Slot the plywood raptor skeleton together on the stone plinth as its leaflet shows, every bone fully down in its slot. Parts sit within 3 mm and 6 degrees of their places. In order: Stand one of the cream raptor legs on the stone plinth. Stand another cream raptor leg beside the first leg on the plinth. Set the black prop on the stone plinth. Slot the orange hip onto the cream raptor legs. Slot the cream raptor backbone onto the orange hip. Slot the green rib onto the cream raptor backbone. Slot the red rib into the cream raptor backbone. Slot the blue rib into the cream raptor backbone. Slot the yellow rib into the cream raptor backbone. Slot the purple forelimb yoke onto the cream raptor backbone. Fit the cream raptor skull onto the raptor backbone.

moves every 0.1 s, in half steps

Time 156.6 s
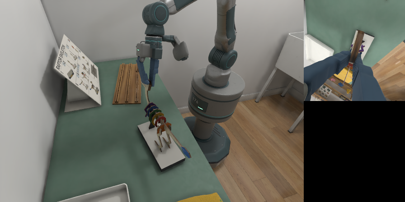C542 R499601389490591461587528542011e582524468

R505496503492500519500
R502498501495500512500
R502498501496500509500
hold
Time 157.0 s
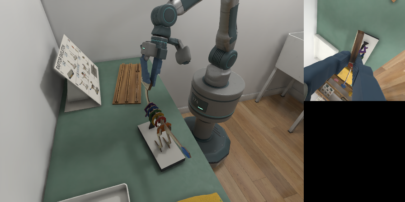C542 R500601389480588457583539540011e588522471

hold
hold
R502504501
R503508503
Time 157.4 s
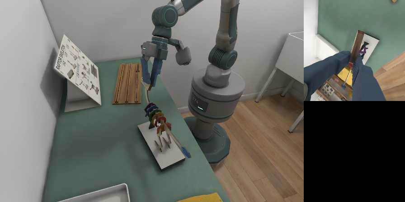C542 R500602389480588456583539540011e588522471

hold
R501502502
hold
R500500500
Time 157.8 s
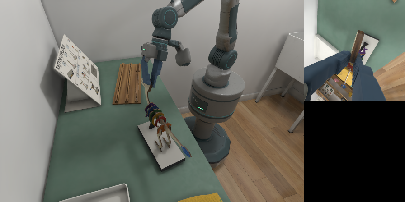C542 R500603389480588456583539540011e588522471

R500498500
R498498499
hold
R498500501501500498500
